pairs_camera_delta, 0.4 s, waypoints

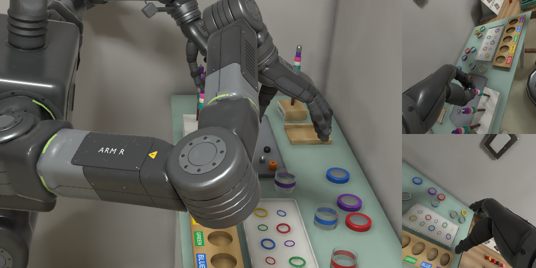R 142 -9 1123, -4 87 48, 100 0 8, 96, tips 15 -12 123, 21 106 124, 4 106 125, -13 107 122, -28 104 102. L 4 -116 1498, -5 87 49, -81 -32 49, 4, tips 16 -37 124, 24 -54 125, 6 -58 125, -10 -42 56, -22 -41 51. Base. Camera 1584, 4 -87 -48

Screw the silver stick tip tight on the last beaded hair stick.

R: position x=+0 y=+0 z=+0 rotation rx=+0.1 ry=+0.0 rz=+0.0 | L: position x=+2 y=-1 z=+0 rotation rx=-2.3 ry=+39.8 rz=+22.0 grip=-4 thumb thumb_x=-1 thumb_y=-10 thumb_z=-4 index index_x=-1 index_y=+3 index_z=-2 middle middle_x=+0 middle_y=+5 middle_z=-2 ring ring_x=+0 ring_y=+0 ring_z=+0 little little_x=+1 little_y=+1 little_z=+1 | base forward=+0 left=+0 turn_left=+0.0
